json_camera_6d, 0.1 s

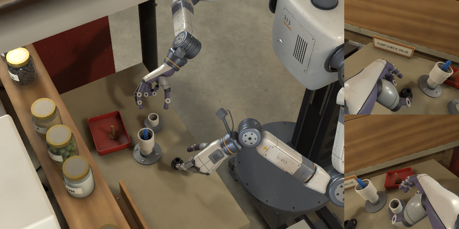R -60 -30 1849, -2 100 9, -100 -2 3, 64, tips 15 7 124, 24 86 125, 6 86 126, -10 40 66, -21 39 60. L 39 132 1749, -63 9 77, 52 -69 50, 34, tips 15 -13 124, 15 -81 126, 6 -44 74, -10 -40 66, -21 -39 60. Camera 1547, -1 -60 -80
{"right": {"position": [-0.060, -0.030, 1.849], "rotation": [-0.031, 0.092, -0.995, -0.999, -0.019, 0.030], "gripper": 0.064, "thumb": [0.015, 0.007, 0.124], "index": [0.024, 0.086, 0.125], "middle": [0.006, 0.086, 0.126], "ring": [-0.010, 0.040, 0.066], "little": [-0.021, 0.039, 0.060]}, "left": {"position": [0.039, 0.132, 1.749], "rotation": [-0.576, -0.721, -0.386, 0.524, -0.688, 0.503], "gripper": 0.034, "thumb": [0.015, -0.013, 0.124], "index": [0.015, -0.081, 0.126], "middle": [0.006, -0.044, 0.074], "ring": [-0.010, -0.040, 0.066], "little": [-0.021, -0.039, 0.060]}}

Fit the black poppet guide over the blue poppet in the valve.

{"right": {"position": [-0.060, -0.030, 1.849], "rotation": [-0.031, 0.092, -0.995, -0.999, -0.019, 0.030], "gripper": 0.065, "thumb": [0.015, 0.006, 0.124], "index": [0.024, 0.086, 0.126], "middle": [0.006, 0.087, 0.125], "ring": [-0.010, 0.041, 0.066], "little": [-0.021, 0.039, 0.059]}, "left": {"position": [0.031, 0.138, 1.764], "rotation": [-0.579, -0.720, -0.383, 0.524, -0.688, 0.502], "gripper": 0.026, "thumb": [0.015, -0.018, 0.124], "index": [0.015, -0.075, 0.126], "middle": [0.006, -0.043, 0.074], "ring": [-0.010, -0.040, 0.066], "little": [-0.021, -0.039, 0.059]}}
